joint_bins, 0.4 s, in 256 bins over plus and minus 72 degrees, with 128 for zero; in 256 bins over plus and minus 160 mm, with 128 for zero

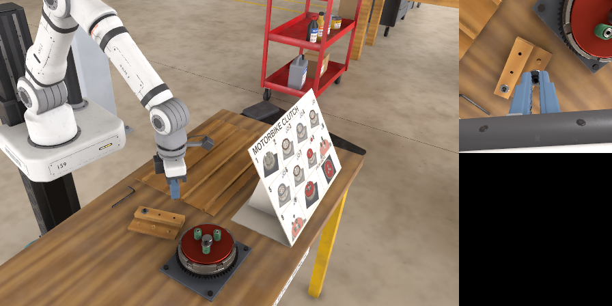R joints -7 31 100 0 50 -53, 598 68 144, -1 0 -100, 86 -50 -1, 8. Torso joints 491. Base. Camera 1215 -395 803, -56 60 -57, 72 69 3

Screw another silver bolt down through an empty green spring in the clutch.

128 139 109 128 136 58 1 128 128 128 128
